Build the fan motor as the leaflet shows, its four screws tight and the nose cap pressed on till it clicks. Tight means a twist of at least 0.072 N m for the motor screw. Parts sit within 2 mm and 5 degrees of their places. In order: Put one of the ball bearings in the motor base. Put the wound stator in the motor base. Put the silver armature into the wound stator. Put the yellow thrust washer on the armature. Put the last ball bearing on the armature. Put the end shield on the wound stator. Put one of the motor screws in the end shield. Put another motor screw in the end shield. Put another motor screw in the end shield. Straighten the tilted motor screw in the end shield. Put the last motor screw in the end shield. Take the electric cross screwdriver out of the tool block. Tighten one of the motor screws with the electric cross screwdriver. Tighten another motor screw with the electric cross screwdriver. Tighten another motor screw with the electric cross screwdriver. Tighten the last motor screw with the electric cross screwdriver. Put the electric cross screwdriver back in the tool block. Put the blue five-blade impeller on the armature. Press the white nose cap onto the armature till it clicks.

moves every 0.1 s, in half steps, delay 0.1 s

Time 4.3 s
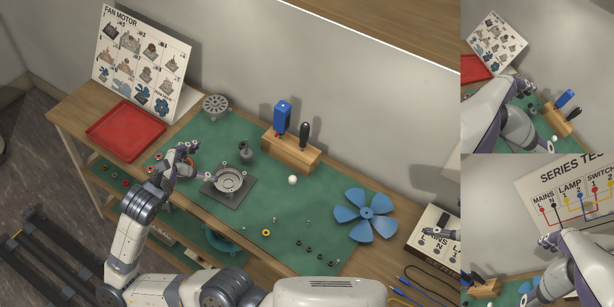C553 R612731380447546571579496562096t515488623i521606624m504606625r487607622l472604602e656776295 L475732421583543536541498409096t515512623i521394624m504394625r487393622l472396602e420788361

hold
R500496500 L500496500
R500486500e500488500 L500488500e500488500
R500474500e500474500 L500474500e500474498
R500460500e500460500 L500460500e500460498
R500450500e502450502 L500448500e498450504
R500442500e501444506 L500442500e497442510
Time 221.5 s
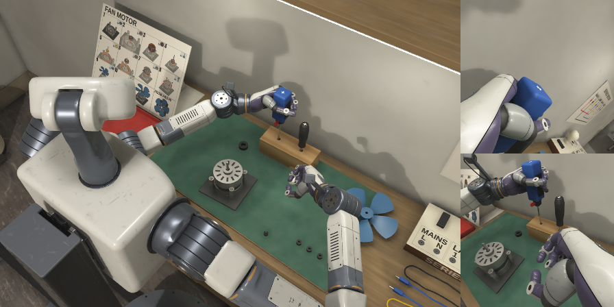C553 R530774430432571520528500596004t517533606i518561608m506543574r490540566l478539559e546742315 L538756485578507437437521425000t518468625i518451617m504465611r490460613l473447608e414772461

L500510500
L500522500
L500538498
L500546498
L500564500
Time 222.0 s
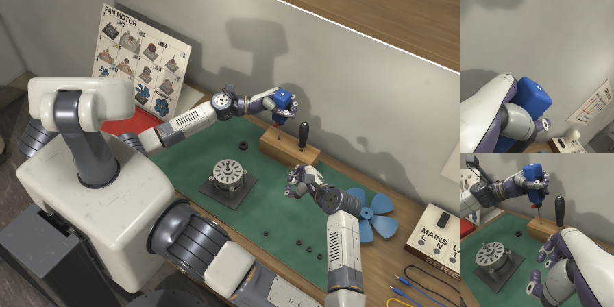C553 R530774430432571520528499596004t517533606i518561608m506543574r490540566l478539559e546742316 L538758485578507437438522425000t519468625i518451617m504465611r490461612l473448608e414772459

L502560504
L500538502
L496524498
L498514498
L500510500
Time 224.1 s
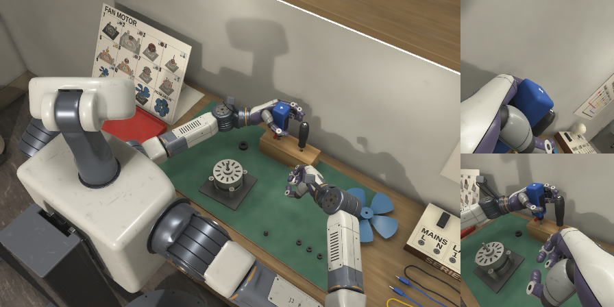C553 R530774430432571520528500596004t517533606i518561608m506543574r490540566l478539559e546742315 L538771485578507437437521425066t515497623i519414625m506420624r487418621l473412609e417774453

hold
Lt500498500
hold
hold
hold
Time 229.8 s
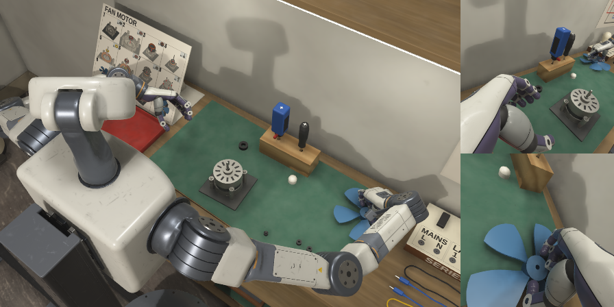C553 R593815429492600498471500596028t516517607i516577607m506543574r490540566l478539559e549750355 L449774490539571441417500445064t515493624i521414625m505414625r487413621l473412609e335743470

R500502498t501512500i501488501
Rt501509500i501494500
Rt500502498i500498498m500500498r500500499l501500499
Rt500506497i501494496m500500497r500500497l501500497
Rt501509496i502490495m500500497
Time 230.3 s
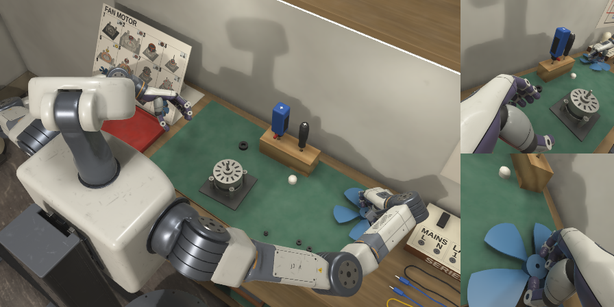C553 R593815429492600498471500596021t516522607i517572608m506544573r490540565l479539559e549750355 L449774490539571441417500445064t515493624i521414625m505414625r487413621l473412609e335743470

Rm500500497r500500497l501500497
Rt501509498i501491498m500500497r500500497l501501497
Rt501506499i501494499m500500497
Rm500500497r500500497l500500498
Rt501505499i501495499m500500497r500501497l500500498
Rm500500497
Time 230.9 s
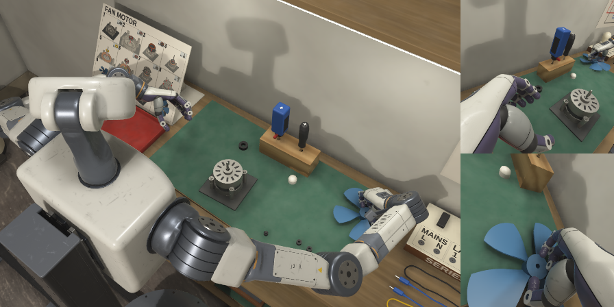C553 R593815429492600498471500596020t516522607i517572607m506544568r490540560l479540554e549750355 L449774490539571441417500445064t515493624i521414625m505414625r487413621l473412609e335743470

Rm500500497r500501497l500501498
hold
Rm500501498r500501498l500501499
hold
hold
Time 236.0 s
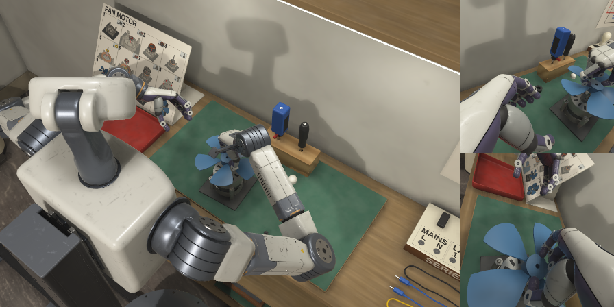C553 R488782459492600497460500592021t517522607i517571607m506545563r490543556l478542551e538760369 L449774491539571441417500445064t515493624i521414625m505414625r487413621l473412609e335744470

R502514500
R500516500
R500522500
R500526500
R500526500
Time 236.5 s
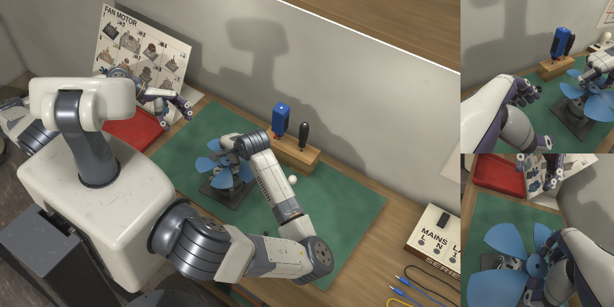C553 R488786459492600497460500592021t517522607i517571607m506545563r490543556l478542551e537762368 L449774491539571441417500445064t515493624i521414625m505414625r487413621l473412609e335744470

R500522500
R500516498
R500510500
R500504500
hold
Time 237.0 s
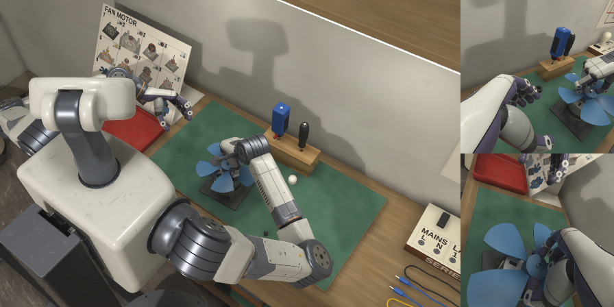C553 R488790459492600497460500592021t517522607i517571607m506545563r490543556l478542551e536763366 L449774490539571441417500445064t515493624i521414625m505414625r487413621l473412609e335744470

R500500500
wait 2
Rt501506498i501494498
Rt499500500i500499500
Rt500498500i500502500
Rt499496500i499504500
Rt499496500i500504500
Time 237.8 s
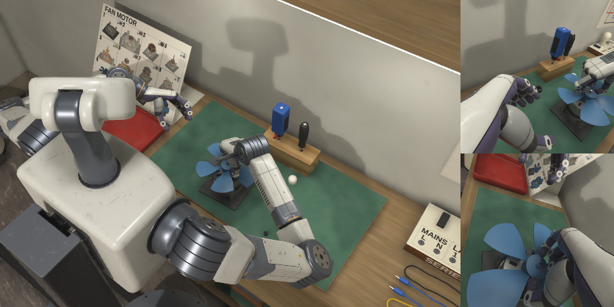C553 R488791459492600497460500592023t516521607i517573608m506545563r490543556l478542551e536763366 L449774490539571441417500445064t515493624i521414625m505414625r487413621l473412609e335744470

Rm500500501r500500501
Rt500498500i500502500m500499505r500499502l500500503
Ri499501500m500500506r500498506l500499504
Rm500500506r500499504l501498506
Rm500500506l501499503
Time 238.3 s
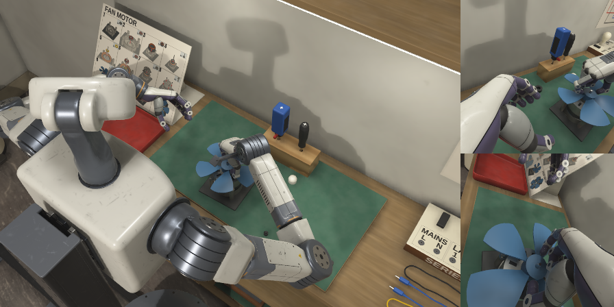C553 R488790459492600497460500592029t516517607i516577608m506544568r490541560l478541554e536763366 L449774490539571441417500445064t515493624i521414625m505414625r487413621l473412609e335744470

R500494500m500499505r500498503l500500502
R500482500r500498504l500500502
R500472500
R500470500
R500476500r500501501
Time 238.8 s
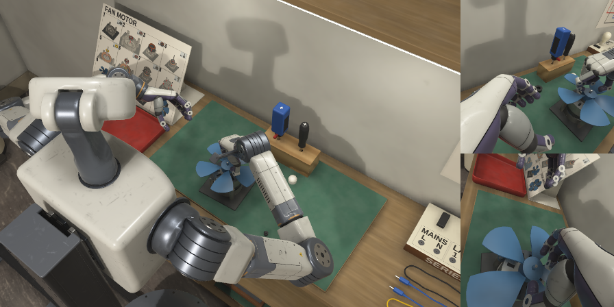C553 R488787459492600497460500592028t516516607i516577608m506543574r490539565l478540558e537762367 L449774490539571441417500445064t515493624i521414625m505414625r487413621l473412609e335744470

R500486500r500501501l500499501
R500494500
hold
hold
R500490500500508500500t500502500i500498500l501500500
R502476500500516500500t500508499i501492498m500500498r500500499l501500499
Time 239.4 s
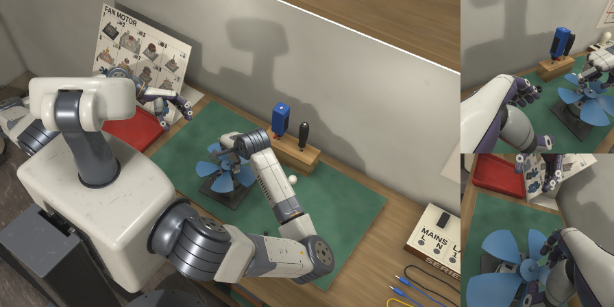C553 R488784459492600497460500592028t516516607i516577608m506543574r490540566l478539559e537761368 L449774490539571441417500445064t515493624i521414625m505414625r487413621l473412609e335744470

R506462500500526500500t500504499i500497499m500500501r499500500l501500500
R514456501500532502500t501509498i501492498m500500499r500500498l500500499
R520452502502538502500t501499500i500502501m500500501r500500501l500500501
R528452502502540500500t500501500i500497500m500500499r500501500l500500499
R536456503500540500500t500496501i499504502m500500501r500500501l500500501
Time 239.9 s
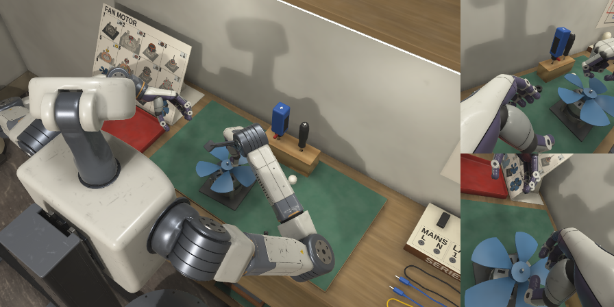C553 R491776459491600499481499598017t516525605i517569606m506543573r490540565l479539559e538761369 L449774491539571441417500445064t515493624i521414625m505414625r487413621l473412609e335744470

R544462504500540500500
R550468506500542500500
R554474506500542500500i500501500
R556484507500540502500
R558494505500540502500
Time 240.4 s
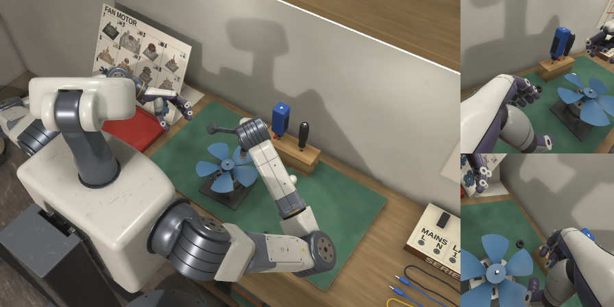C553 R501767460491600503516499599022t516521606i516573608m506543574r490540566l479539560e539759371 L449774490539571441417500445064t515493624i521414625m505414625r487413621l473412609e335744470

R560504505500542500500
R558510505500542500500
R556518507502542500500
R552524506502542500500
R548532504500542500500
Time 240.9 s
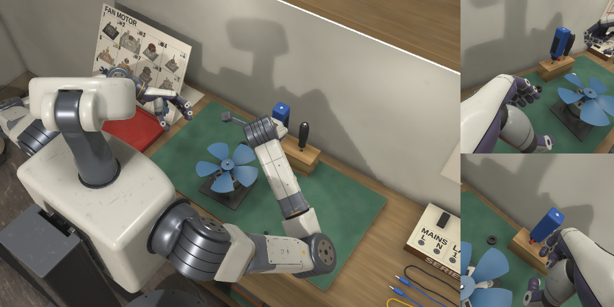C553 R515768462491599507548499588022t517521606i517573608m506543574r490540566l479539560e538760370 L449774490539571441417500445064t515493624i521414625m505414625r487413621l473412609e335744470

R544538504500540500500
R540544503500540500500
R536548503500542500500
R530550502500542500500
R526552504502542500500
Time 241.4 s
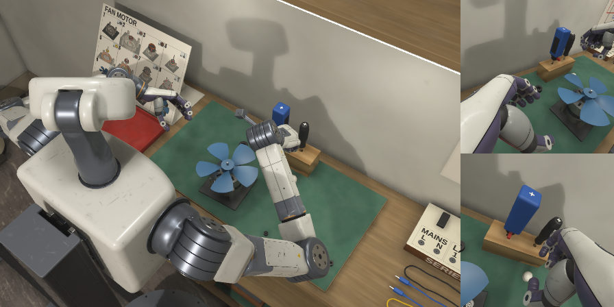C553 R526777463493599510575499566022t517521606i517573608m506543574r490540566l479539560e535764369 L449774490539571441417500445064t515493624i521414625m505414625r487413621l473412609e335744470

R522554502502540500500
R518556501500540500500
R516558501500542500500e473516512
R512558503500542500500
R510558501500542500500
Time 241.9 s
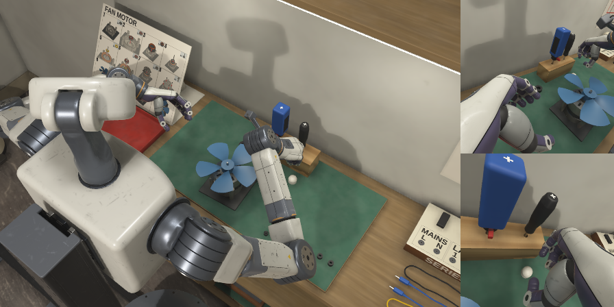C553 R532790463496599512593499536022t517521606i517573608m506543574r490540566l479539560e528769371 L449774490539571441417500445064t515493624i521414625m505414625r487413621l473412609e335744470

R506558500500540500500
R504552500500536500500
R502542500502530500500
R502536500502526500500
R502532500500522500500
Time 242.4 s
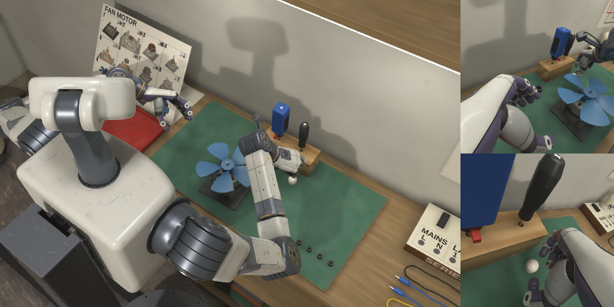C553 R533803464499599514600500505022t517521606i517573608m506543574r490540566l479539560e519773375 L449774491539571441417500445064t515493624i521414625m505414625r487413621l473412609e335743470

R500522500500516500500
R500510500
hold
hold
R518510496
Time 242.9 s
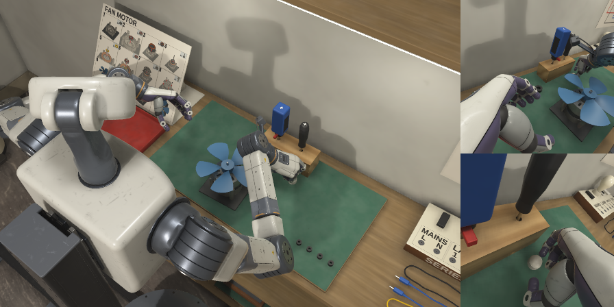C553 R533808464501599514600500494022t517521606i517573608m506543574r490540566l479539560e516774376 L449774491539571441417500445064t515493624i521414625m505414625r487413621l473412609e335743470

R533522493
R537530491
R525528492 L500500500
R512526495
R504526498e502500496
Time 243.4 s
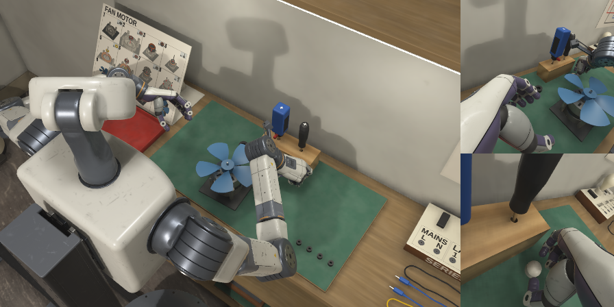C553 R539812462501599514600500494022t517521606i517573608m506543574r490540566l479539560e518774374 L449774490539571441417500445064t515493624i521414625m505414625r487413621l473412609e335743470

R500522500
R500516500
R500512500
hold
hold
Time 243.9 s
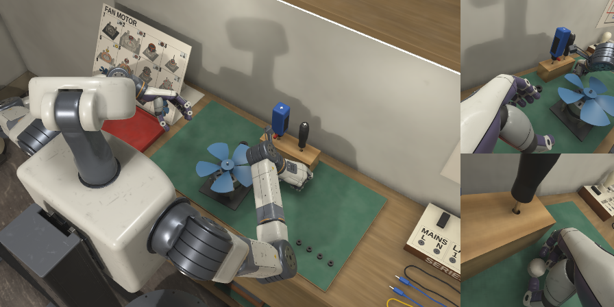C553 R540817462501599514600500494022t517521606i517573608m506543574r490540566l479539560e518775373 L449774491539571441417500445064t515493624i521414625m505414625r487413621l473412609e335743470

hold
R500500500t501512500i501488500
hold
Ri502489500
Rt500501499i501497498
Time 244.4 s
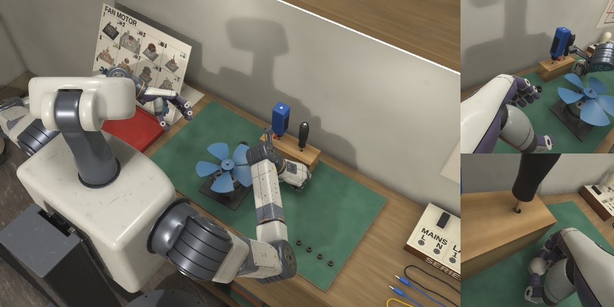C553 R540817462501599514600500494012t517528607i517566609m506543574r490540566l479539560e517775373 L449774491539571441417500445064t515493624i521414625m505414625r487413621l473412609e335743470

Rt500504496i502491494m500500498r500500498l500500498
Rt501511494i503485491m500500497r500500497l501500497
Rt502514493i503485492m500500497
Rt502516493i503482492m500500497r500500497l501501497
Ri502482491m500500497r500500497
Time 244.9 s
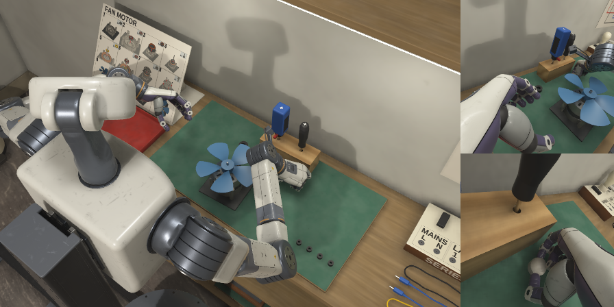C553 R540818462501599514600500494012t517527606i520565608m506543571r490540563l479539557e517775373 L449774491539571441417500445064t515493624i521414625m505414625r487413621l473412609e335743470

Rt502516493m500500497l500500498
Rm500500497r500500497l500500498
hold
Rt504516492m500500497r500501497l500501498
hold
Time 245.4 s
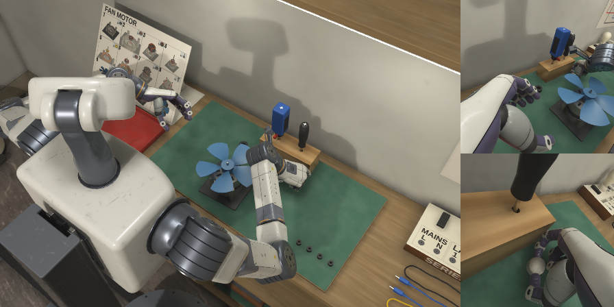C553 R540818462501599514600500493011t516528607i524564609m506543567r490540559l479540553e517775373 L449774490539571441417500445064t515493624i521414625m505414625r487413621l473412609e335743470

Ri497482489m500500497l500501498
Rm500501498r499501499
hold
hold
R500496500i504482491m500501499r500501499l500501499
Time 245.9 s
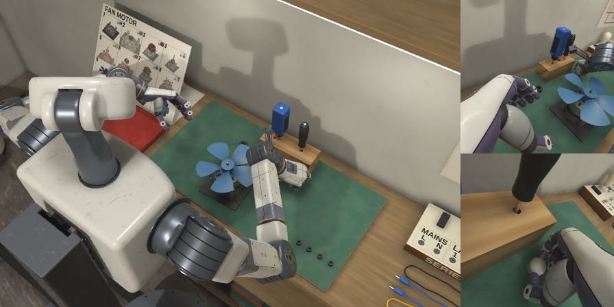C553 R540818462501599514600500494012t519527607i517565608m506544563r490541557l478541551e517775373 L449774491539571441417500445064t515493624i521414625m505414625r487413621l473412609e335743470

R500490500
R500482500
R500474500i495481488r500501500
R502470502
R502470502t504516492
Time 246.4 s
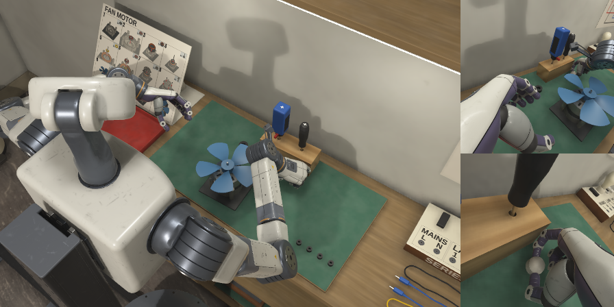C553 R540814462501599514600500494012t517528607i525564609m506545562r490543556l478542551e518775373 L449774490539571441417500445064t515493624i521414625m505414625r487413621l473412609e335743470

R500482500
hold
R500498500
hold
hold
R498486500500494500500t504516492i499481488
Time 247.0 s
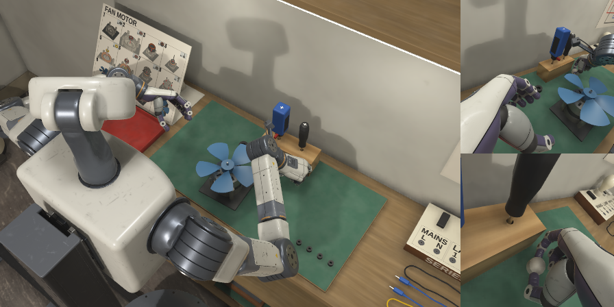C553 R540811462501599514600500494012t519528607i522565609m506545562r490543556l478542551e519774374 L449774491539571441417500445064t515493624i521414625m505414625r487413621l473412609e335743470

R496470500500488500500
R492454499500478500500
R486446499500472500500e529488486
R476440498500466500500e531486485
R464440497500462500500
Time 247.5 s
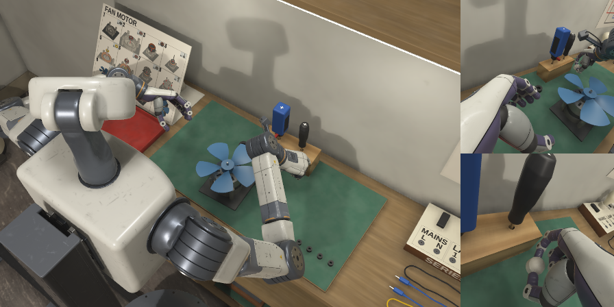C553 R538801462499599514600500509012t520527607i523565609m506545562r490543556l478542551e522773372 L449775490539571441417500445064t515493624i521414625m505414625r487413621l473412609e335743470

R454442496500460500500
R450446496500460500500
R444450497500460502500
R442456497498460502500
R440460497498462500500
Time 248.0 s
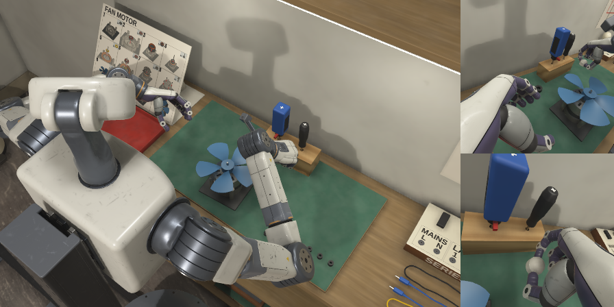C553 R526788461494599513591500541012t520527607i523565609m506545562r490543556l478542551e527770369 L449774491539571441417500445064t515493624i521414625m505414625r487413621l473412609e335744470

R438464497500462500500
R434468497500460500500e510492503
R430472496500460502500e510492505
R430478496500462502500t504516492
R428484498500462502500
